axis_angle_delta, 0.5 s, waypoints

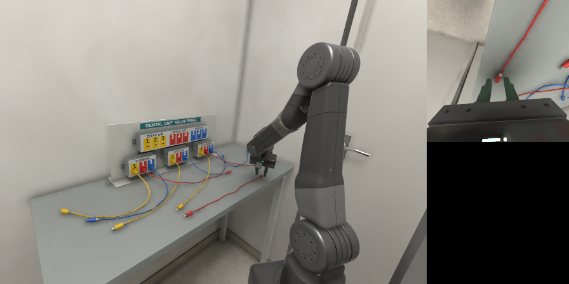R 509 -54 883, 35 -23 -91, 54 84 0, 27. Base. Camera -253 387 1298, 92 -23 -31, -22 -97 8

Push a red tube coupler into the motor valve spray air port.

position: 0.7 -0.4 -1.9
